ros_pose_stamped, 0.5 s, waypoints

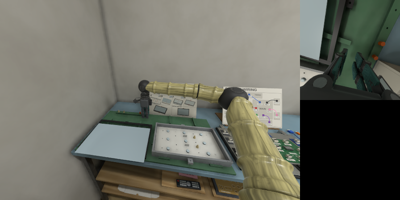R 778 -64 85, -1 0 -100, 96 -28 -1, 25. Base. Head -8 27. Camera 141 -13 544, 88 -12 -46, -13 -99 0
pose: {position: {x: 0.7784, y: -0.0640, z: 0.0846}, orientation: {x: -0.799, y: -0.602, z: 0.006, w: 0.002}}
gripper: {position: 0.0248}
base: {forward: 0.0000, left: 0.0000, turn_left: 0.000}
head: {pan: -0.135, tilt: 0.477}

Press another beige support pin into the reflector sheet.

pose: {position: {x: 0.8940, y: 0.0901, z: 0.0811}, orientation: {x: -0.799, y: -0.602, z: 0.000, w: 0.003}}
base: {forward: 0.0001, left: 0.0000, turn_left: 0.000}
